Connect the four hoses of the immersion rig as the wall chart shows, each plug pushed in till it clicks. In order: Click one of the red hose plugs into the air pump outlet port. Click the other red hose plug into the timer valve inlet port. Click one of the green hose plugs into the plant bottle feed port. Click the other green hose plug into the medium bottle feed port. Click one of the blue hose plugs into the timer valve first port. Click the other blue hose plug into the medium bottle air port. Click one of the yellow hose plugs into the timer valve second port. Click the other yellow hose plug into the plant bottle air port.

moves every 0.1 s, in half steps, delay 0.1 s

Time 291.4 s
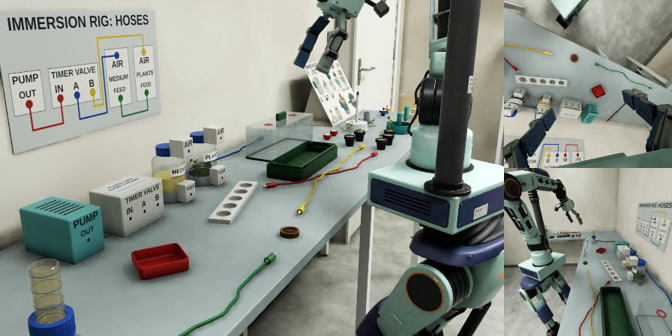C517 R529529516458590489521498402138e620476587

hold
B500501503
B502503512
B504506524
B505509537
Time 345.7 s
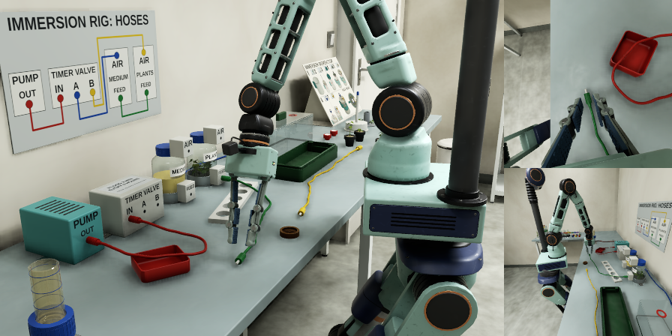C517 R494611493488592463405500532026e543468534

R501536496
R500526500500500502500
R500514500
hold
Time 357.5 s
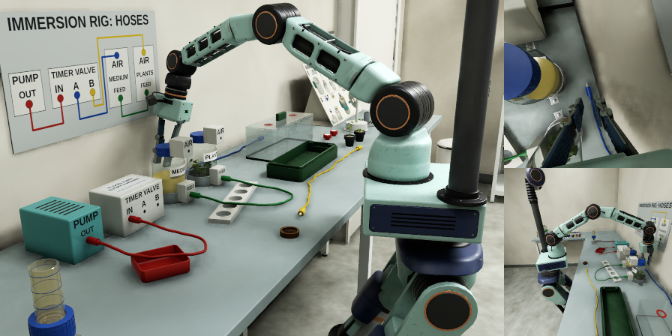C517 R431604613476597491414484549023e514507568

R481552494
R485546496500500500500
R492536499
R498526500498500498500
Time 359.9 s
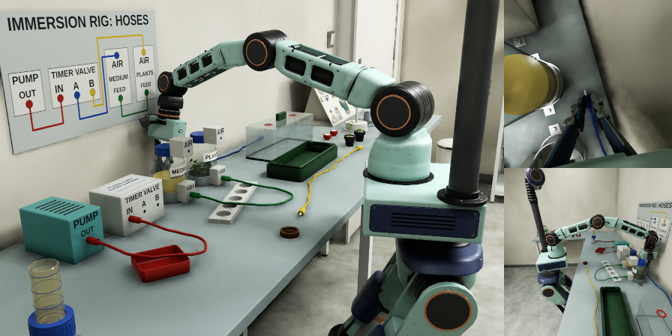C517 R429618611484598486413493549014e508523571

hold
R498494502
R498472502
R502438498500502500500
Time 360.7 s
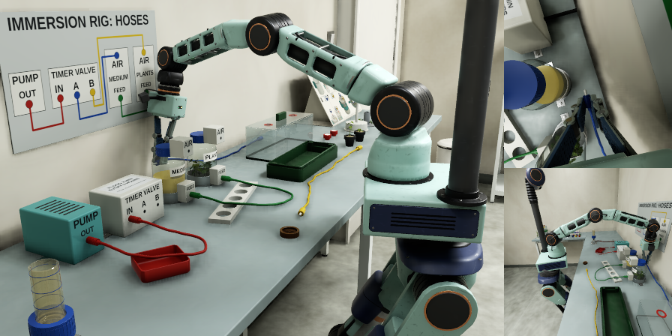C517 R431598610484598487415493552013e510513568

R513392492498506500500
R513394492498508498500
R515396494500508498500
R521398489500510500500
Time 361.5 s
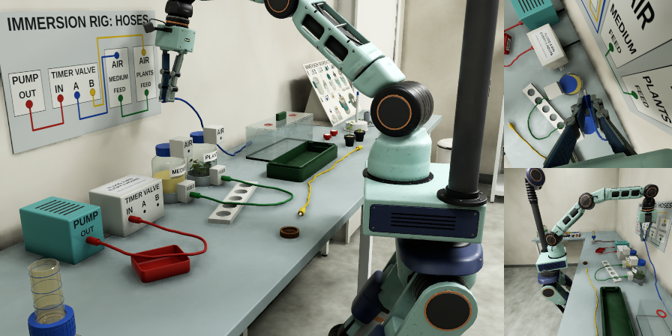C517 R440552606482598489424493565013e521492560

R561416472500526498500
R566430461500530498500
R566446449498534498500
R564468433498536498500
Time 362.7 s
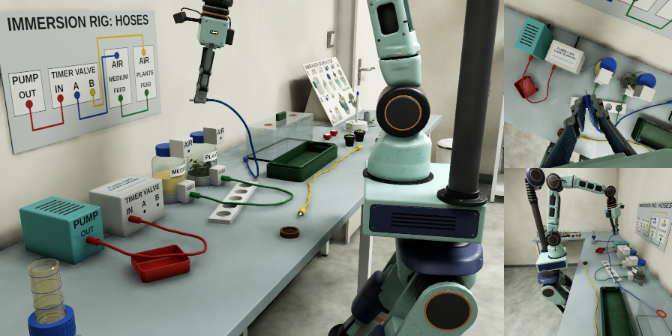C517 R467548565479598500484496599013e560462528

R475580433496530501500
R472582437498530500500
R470580439498530500500
R466580440498530502500
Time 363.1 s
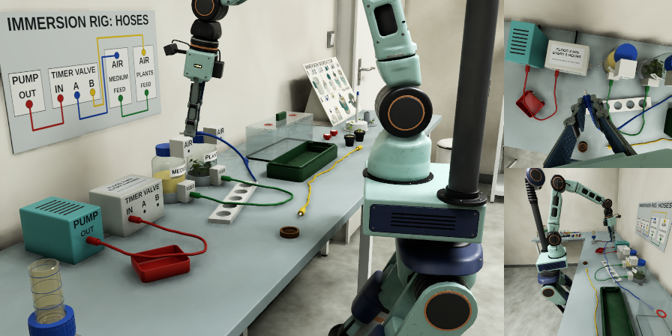C517 R462568548481598504509498600013e554463525

R466582440498530502500
R466582440498530502500
R468580442498530500500
R467582446498530500500e432534460
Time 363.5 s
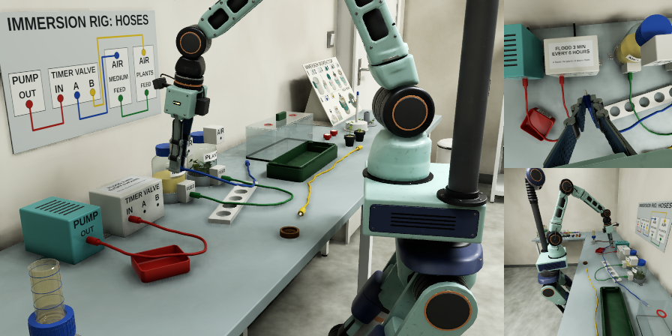C517 R455586535481598508532499595013e542467521

R462582458498524502500e433540462
R465574476498516502500
R469560496498508502500
R473544508
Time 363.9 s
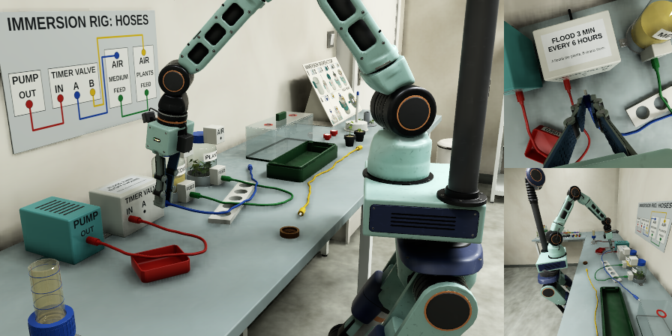C517 R447603528483598510546499589013e527476514

R479536511
R487524510
R495510505
R498500500
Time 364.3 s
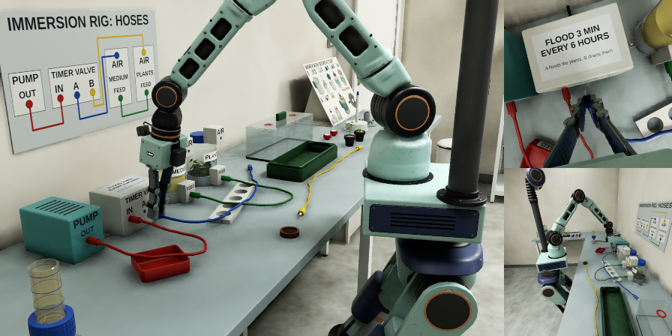C517 R443610530482598509547500588013e520481515

hold
hold
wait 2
R499500508500502500500
R498500514500504500500
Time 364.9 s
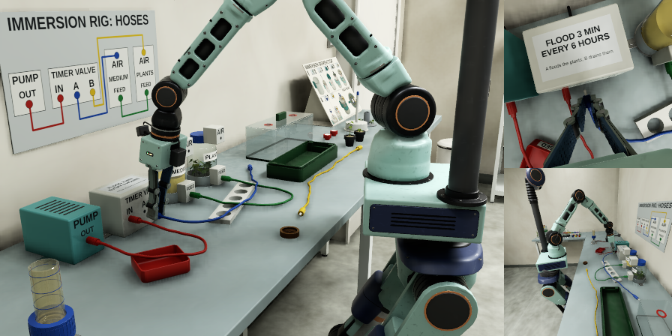C517 R443610530482598509547500588013e520482515

R496500515
R493500511
R491500507
R489500505
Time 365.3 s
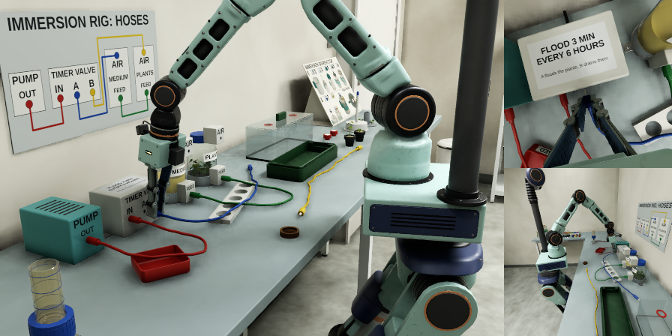C517 R442610533482598509548500588013e519482516

R487500506502500502500
R487500506
hold
hold
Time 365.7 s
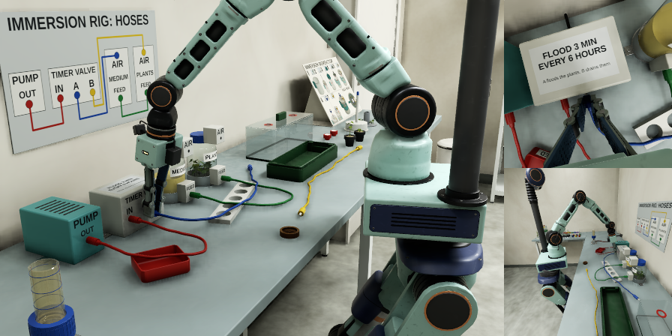C517 R440610533482598510548500588013e518483516

hold
R481498510503500506500
R468498516505500509500
R462496519508500513500
R456496522508500515500
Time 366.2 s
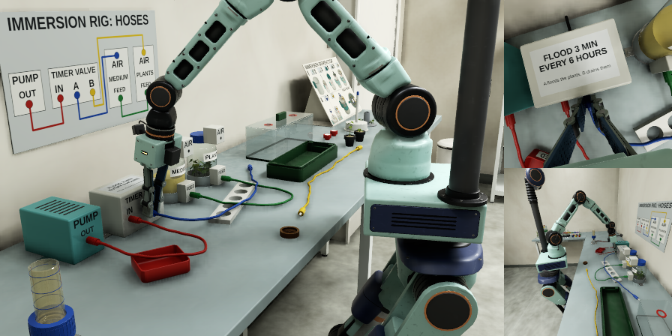C517 R439610534481598511548499588013e517484516

R462494519
R464494519
R475496513503500508500
R489498505501500506500
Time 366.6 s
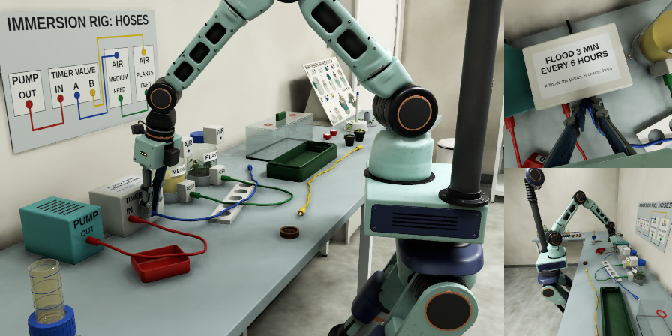C517 R438610534480597513548498588013e517484515

R498500500501502504500
R506502497498502502500
R508502497
hold
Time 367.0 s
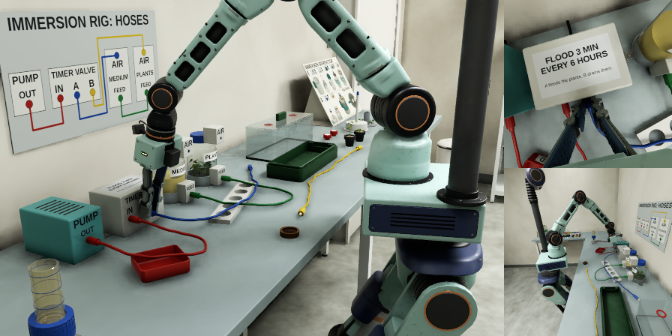C517 R438610534479597513548499588013e518483515

hold
R493498505502500502500
R477496513505500505500
R466494518505502507500
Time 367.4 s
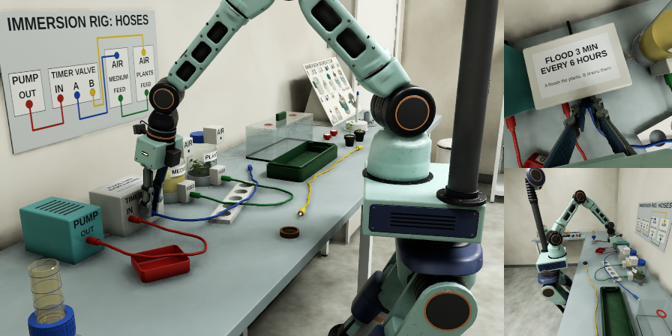C517 R438610534478597513548499588013e518483515

R457494524505502511500
R455494524504500514500
R458496521
R472498514501500510500
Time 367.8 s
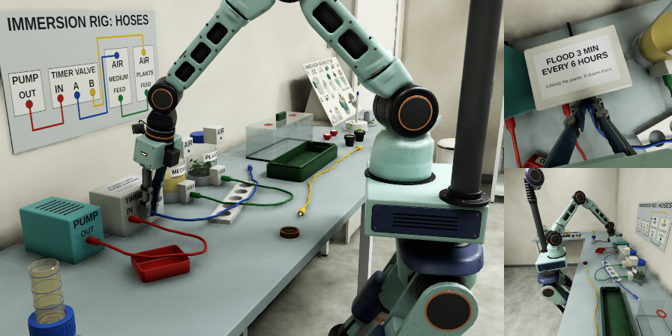C517 R438610534478597514548498588014e517484514

R487500508501502506500
R498502500500502502500
R506502497498502500500
R508502497
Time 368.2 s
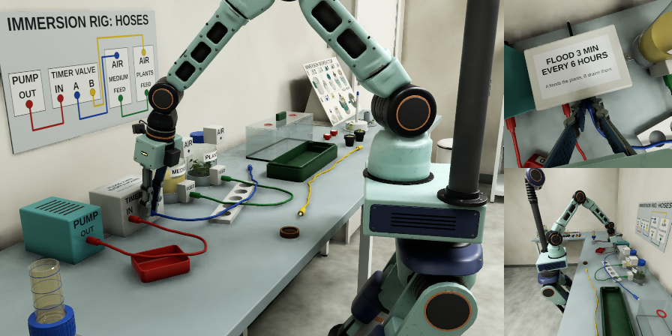C517 R438610534478597513548499588013e518483514

hold
hold
R508502497500500498513
hold
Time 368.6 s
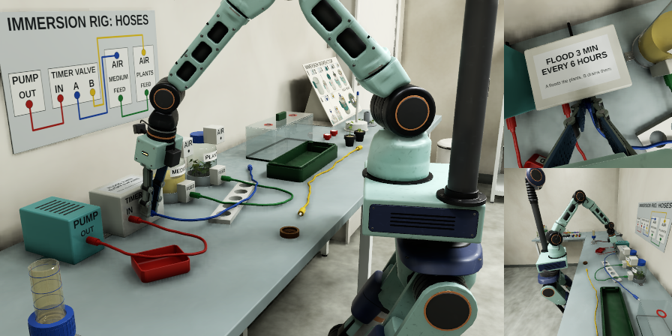C517 R438610534477596513548500588013e518483515

hold
hold
R502488498
R507466495
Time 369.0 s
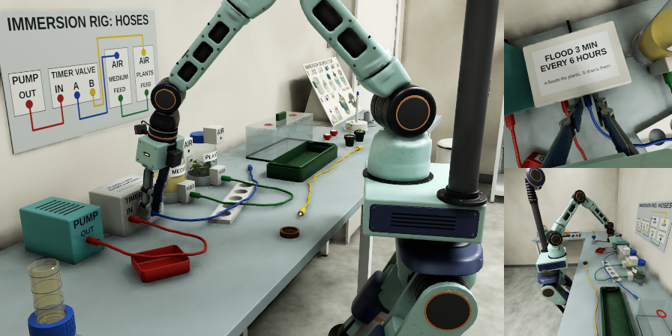C517 R439610534478597513548499588027e518483514

R522446501500504500500
R542436515500508500500
R561444535500514500500
R573464553500520502500
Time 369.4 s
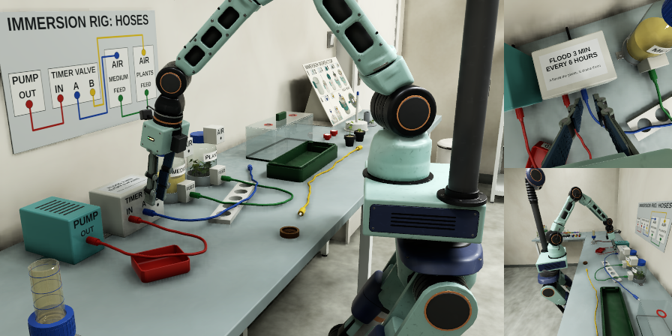C517 R444600535478597514550499586027e527476514

R579480568500524502500
R579486579502524502500
R571490586502524500500
R564496589502524500500
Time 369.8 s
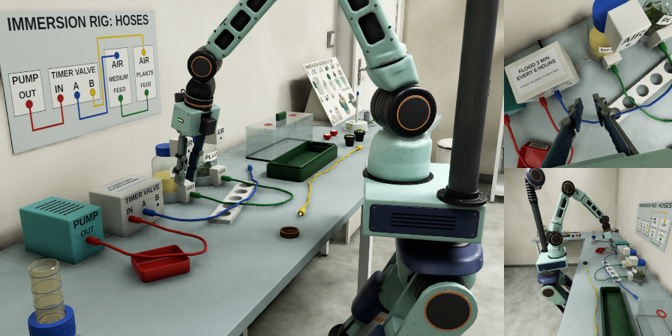C517 R460594549478596518564500577027e539469518

R560500593502526500500
R559502595502524502500
R555502598502524502500
R553504598504524499500
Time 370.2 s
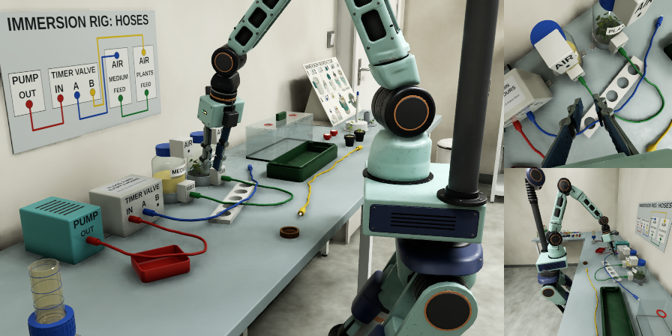C517 R472593566481596522576500566027e544466523

R553504598504524499500
R551504596504524501500
R549504601502526502500
R545506601502524500500
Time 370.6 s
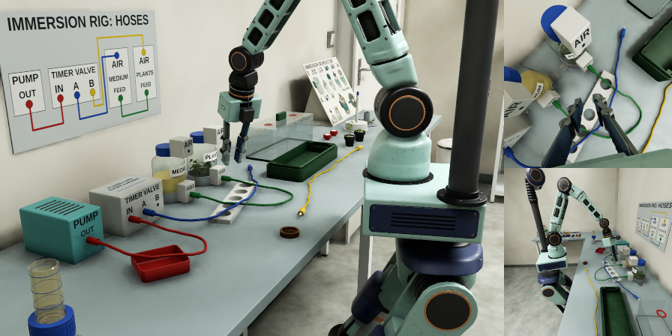C517 R485594590485595527587500549027e544467529

R539510602504524499500
R532512605504524501500
R524516606504524501500
R514520607504524501500
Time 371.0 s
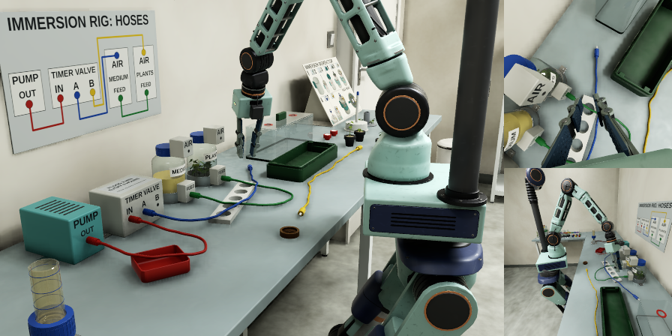C517 R494596613489594531595500532027e539471538

R503522604504524499500
R499524601504524499500
R497520583504518501500
R498514561504514501500
